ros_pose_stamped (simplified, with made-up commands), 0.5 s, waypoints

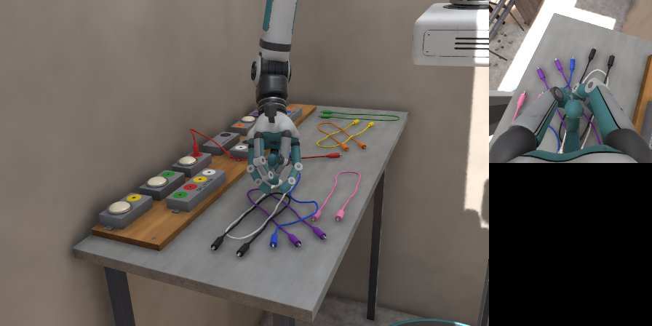R 388 313 83, -26 61 -75, 75 -36 -56, 21, tips 0 19 115, 0 1 130, 10 13 147, 14 -14 90, -15 -5 147. Base. Camera 78 1074 473, 41 -83 -38, -91 -42 -5
pose: {position: {x: 0.3883, y: 0.3132, z: 0.0833}, orientation: {x: -0.825, y: -0.439, z: -0.032, w: 0.354}}
gripper: {position: 0.0206}
thumb: {thumb_x: 0.0000, thumb_y: 0.0191, thumb_z: 0.1152}
index: {index_x: -0.0005, index_y: 0.0013, index_z: 0.1302}
middle: {middle_x: 0.0097, middle_y: 0.0130, middle_z: 0.1471}
ring: {ring_x: 0.0137, ring_y: -0.0141, ring_z: 0.0902}
little: {little_x: -0.0152, little_y: -0.0048, little_z: 0.1471}
base: {forward: 0.0000, left: 0.0000, turn_left: 0.000}

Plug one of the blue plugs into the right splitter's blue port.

pose: {position: {x: 0.3815, y: 0.3347, z: 0.0714}, orientation: {x: -0.876, y: -0.447, z: 0.050, w: 0.173}}
gripper: {position: 0.0278}
thumb: {thumb_x: 0.0000, thumb_y: 0.0283, thumb_z: 0.1003}
index: {index_x: -0.0120, index_y: 0.0038, index_z: 0.1175}
middle: {middle_x: 0.0097, middle_y: 0.0129, middle_z: 0.1471}
ring: {ring_x: 0.0123, ring_y: -0.0166, ring_z: 0.0930}
little: {little_x: -0.0151, little_y: -0.0047, little_z: 0.1471}
